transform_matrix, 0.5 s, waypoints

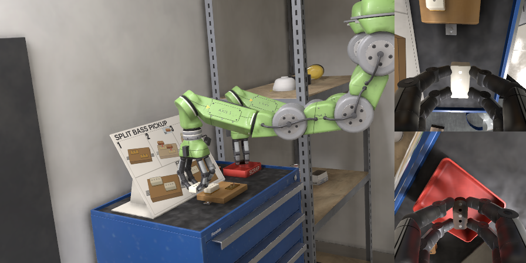R 555 -258 1012, 0 0 -100, -30 96 0, 14, tips 19 -15 146, 18 15 146, -18 16 146, -18 -16 146. L 622 171 1051, 0 0 -100, -93 36 0, 22, tips 18 19 145, 18 -19 145, -18 -19 145, -18 19 145. Base. Camera 227 1499 1484, 27 -94 -19, -96 -26 -9
right matrix: -0.955 -0.296 -0.005 0.555 -0.296 0.955 -0.002 -0.258 0.005 -0.001 -1.000 1.012; gripper: 0.014; thumb: 0.019 -0.015 0.146; index: 0.018 0.015 0.146; middle: -0.018 0.016 0.146; ring: -0.018 -0.016 0.146
left matrix: -0.355 -0.935 -0.003 0.622 -0.935 0.355 0.000 0.171 0.001 0.002 -1.000 1.051; gripper: 0.022; thumb: 0.018 0.019 0.145; index: 0.018 -0.019 0.145; middle: -0.018 -0.019 0.145; ring: -0.018 0.019 0.145
base: 0.000 0.000 0.000

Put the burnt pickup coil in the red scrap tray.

right matrix: -0.958 -0.287 0.003 0.555 -0.287 0.958 0.000 -0.261 -0.003 -0.001 -1.000 0.978; gripper: 0.000; thumb: 0.019 -0.008 0.143; index: 0.018 0.003 0.141; middle: -0.018 0.005 0.142; ring: -0.018 -0.004 0.141
left matrix: -0.355 -0.935 -0.003 0.622 -0.935 0.355 0.000 0.170 0.001 0.003 -1.000 1.051; gripper: 0.007; thumb: 0.019 -0.006 0.133; index: 0.018 0.020 0.123; middle: -0.018 0.019 0.124; ring: -0.018 -0.020 0.123
